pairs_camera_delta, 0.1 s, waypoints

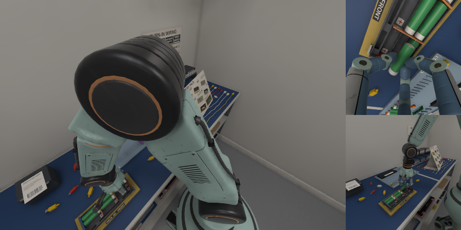R -256 328 543, -10 63 77, -76 -55 35, 12, tips 0 -20 146, 7 8 143, -7 8 142. Base. Camera 680, 0 -71 -70

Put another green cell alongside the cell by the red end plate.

position x=-1 y=+10 z=+1 rotation rx=-0.2 ry=+0.5 rz=+1.0 grip=-12 thumb thumb_x=+0 thumb_y=+10 thumb_z=-5 index index_x=-4 index_y=-7 index_z=-4 middle middle_x=+4 middle_y=-6 middle_z=-3 | base forward=+0 left=+0 turn_left=+0.0
